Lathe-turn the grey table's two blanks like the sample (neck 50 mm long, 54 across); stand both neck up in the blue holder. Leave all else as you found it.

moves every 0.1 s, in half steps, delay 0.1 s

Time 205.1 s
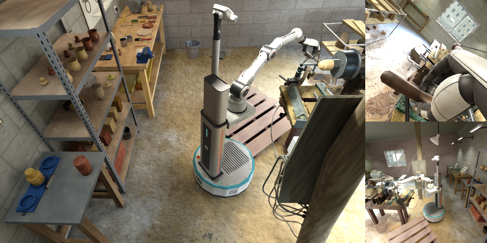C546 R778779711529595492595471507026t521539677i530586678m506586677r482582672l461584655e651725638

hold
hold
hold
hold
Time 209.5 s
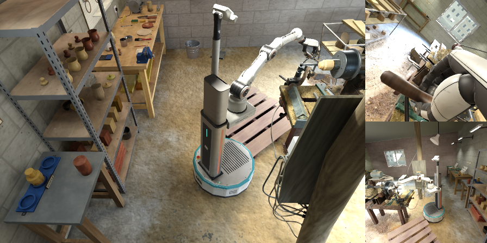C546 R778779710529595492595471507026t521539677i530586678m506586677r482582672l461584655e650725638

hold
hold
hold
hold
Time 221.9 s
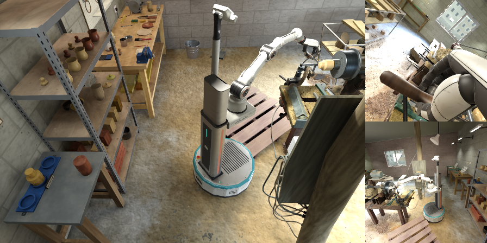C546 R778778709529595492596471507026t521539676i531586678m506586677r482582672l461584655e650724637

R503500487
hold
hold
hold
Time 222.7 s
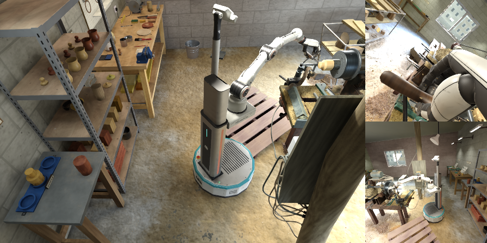C546 R778778709529595492596471507026t521538676i530586678m506586677r482582672l461584655e650724637

hold
hold
hold
hold
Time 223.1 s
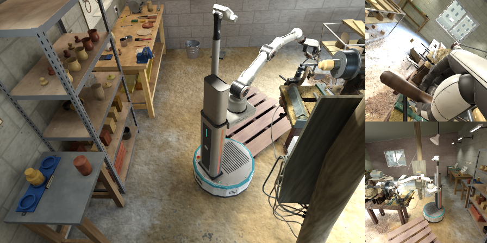C546 R778778709529595492595471507026t521538676i530586678m506586677r482582672l461584655e650724637

hold
hold
hold
hold
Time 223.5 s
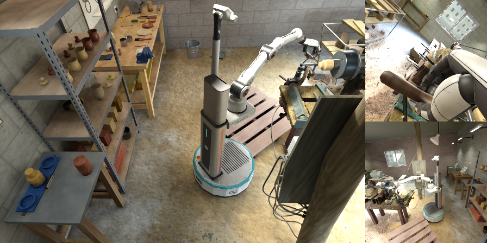C546 R778778709529595492596471507026t521538676i530586678m506586677r482582672l461584655e650724637

hold
hold
Rt496527492i499485495
R502500486
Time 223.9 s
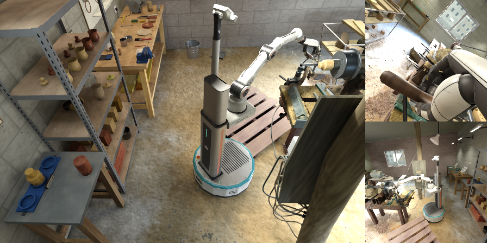C546 R778778709529595492596471507026t521538676i530586678m506586677r482582672l461584655e650724637

hold
hold
hold
hold
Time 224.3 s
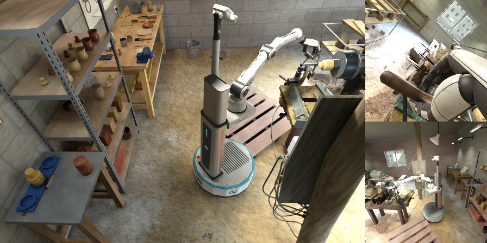C546 R778778709529595492595471507026t521538676i530586678m506586677r482582672l461584655e650723637

hold
hold
hold
R501500488
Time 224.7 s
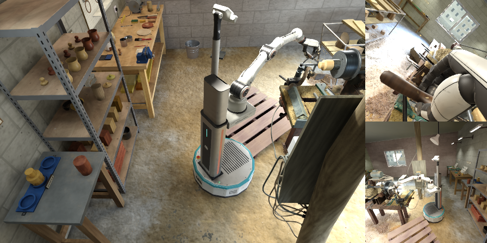C546 R778778709530595492595471507026t521538676i530586678m506586677r482582672l461584655e650723637

hold
hold
hold
hold
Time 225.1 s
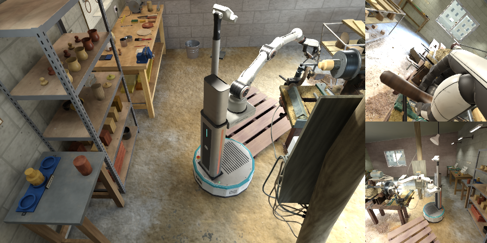C546 R778778709529595492596471507026t521538676i530586678m506586677r482582672l461584655e650724637

hold
hold
hold
hold
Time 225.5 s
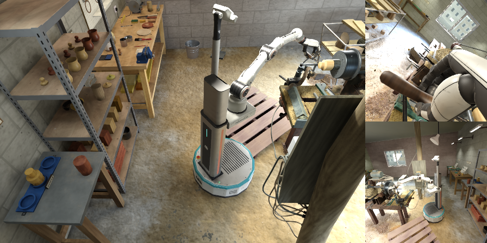C546 R778778709529595492596471507026t521538676i530586678m506586677r482582672l461584655e650724637

Rt497527492
hold
R501498488
hold
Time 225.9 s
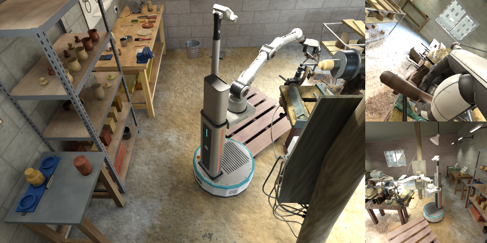C546 R778778709529595492596471507026t521538676i530586678m506586677r482582672l461584655e650724637

hold
hold
R500500496
R499502503499500498500
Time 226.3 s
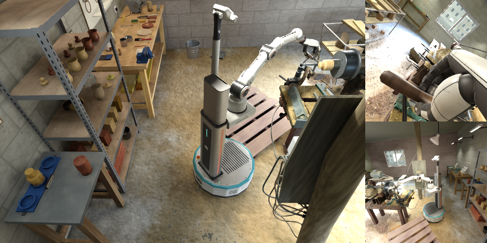C546 R778778709529595492595471507026t521538676i530586678m506586677r482582672l461584655e650724637

R497502513500500496500
R497500520501498493500
R498500519
R502502513501500497500
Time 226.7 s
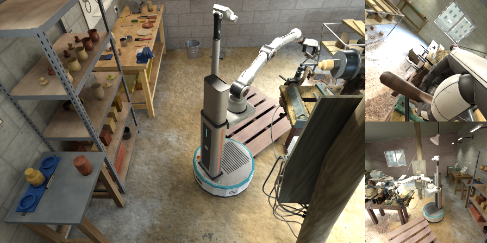C546 R778779711532594492595468507026t520538676i530586678m506586677r482582672l461584655e650725638

R509498504501500497500
R513496498
R515496495
R513498495t499527492
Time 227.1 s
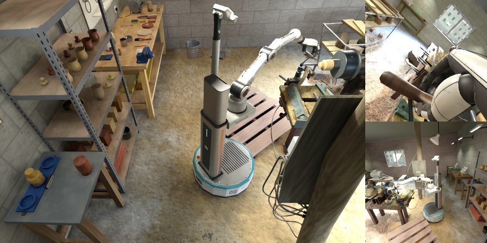C546 R780779714534594492594467507026t520538676i530586678m506586677r482582672l461584655e651729640

R512496496
R508498498
hold
R501498497
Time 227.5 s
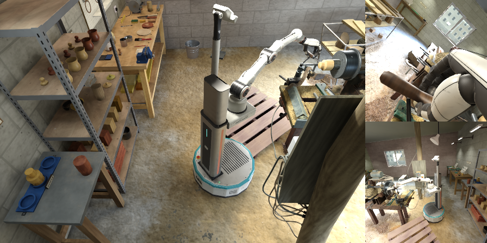C546 R783780713534594492594467507026t520538676i530586678m506586677r482582672l461584655e654734641

hold
R498496496
hold
hold
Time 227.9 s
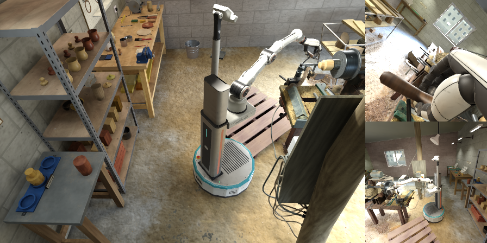C546 R783780713534594492594467507026t520538676i530586678m506586677r482582672l461584655e654735641

hold
hold
hold
R497496495
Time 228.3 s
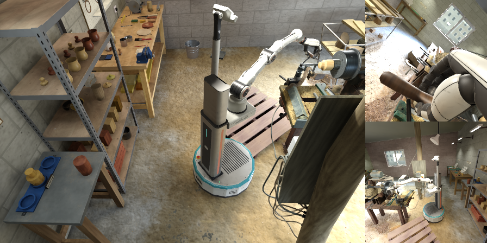C546 R783780713534594492594467507026t520538676i530586678m506586677r482582672l461584655e654734641

hold
Rt500527492
hold
hold
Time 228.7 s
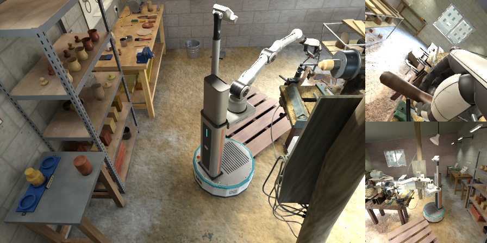C546 R783779713534594492594467507026t520538676i530586678m506586677r482582672l461584655e653734641

hold
hold
hold
R498498496500502500500
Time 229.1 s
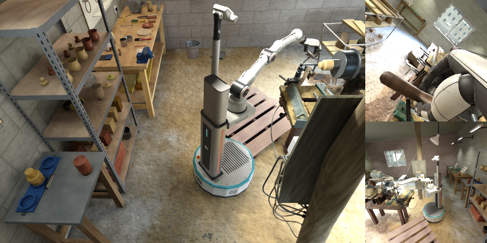C546 R783779713534594492594467507026t521538676i530586678m506586677r482582672l461584655e653734641

hold
hold
hold
hold
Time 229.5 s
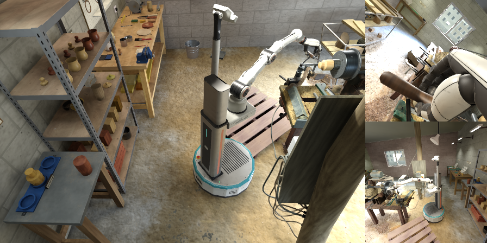C546 R783780713534594492594467507026t521538676i530586678m506586677r482582672l461584655e654735641

hold
R498496496
Rt501528492
hold
